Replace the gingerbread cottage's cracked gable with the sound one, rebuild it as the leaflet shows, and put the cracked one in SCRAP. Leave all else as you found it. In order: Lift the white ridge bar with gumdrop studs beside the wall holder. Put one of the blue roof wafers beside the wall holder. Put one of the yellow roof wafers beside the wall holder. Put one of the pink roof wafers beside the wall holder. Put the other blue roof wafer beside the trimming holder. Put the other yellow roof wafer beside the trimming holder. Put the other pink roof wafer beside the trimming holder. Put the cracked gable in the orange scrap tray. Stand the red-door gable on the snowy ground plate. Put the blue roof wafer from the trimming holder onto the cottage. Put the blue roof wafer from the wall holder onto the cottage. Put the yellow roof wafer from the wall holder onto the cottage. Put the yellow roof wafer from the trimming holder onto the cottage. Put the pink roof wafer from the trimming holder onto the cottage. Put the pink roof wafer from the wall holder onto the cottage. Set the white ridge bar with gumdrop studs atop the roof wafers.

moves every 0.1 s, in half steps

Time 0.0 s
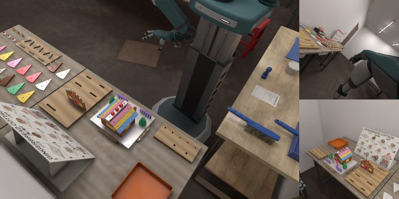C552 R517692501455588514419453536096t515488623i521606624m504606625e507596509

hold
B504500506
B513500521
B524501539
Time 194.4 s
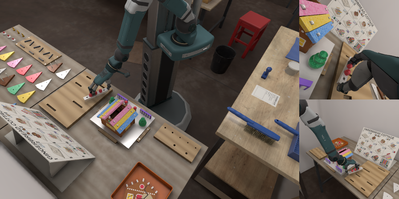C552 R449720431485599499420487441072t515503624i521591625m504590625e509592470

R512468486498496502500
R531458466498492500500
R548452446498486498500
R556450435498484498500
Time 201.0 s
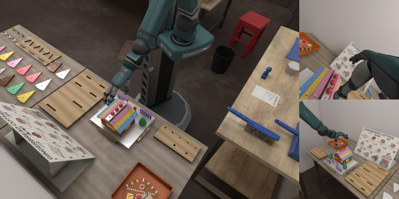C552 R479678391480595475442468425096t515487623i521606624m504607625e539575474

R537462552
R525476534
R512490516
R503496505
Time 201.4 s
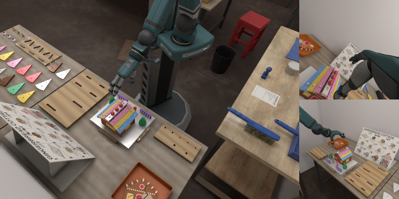C552 R483674397480595475442468425096t515487623i521606624m504607625e546571483

hold
hold
hold
hold
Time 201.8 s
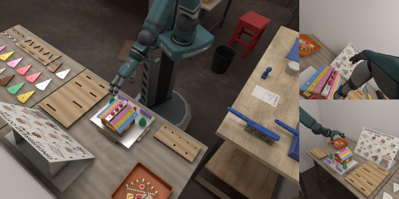C552 R483674397480595475442468425096t515487623i521606624m504607625e546571483

hold
hold
hold
hold
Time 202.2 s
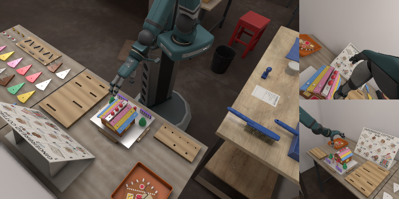C552 R483674397480595475442468425096t515487623i521606624m504607625e546571483

hold
hold
hold
hold
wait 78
done
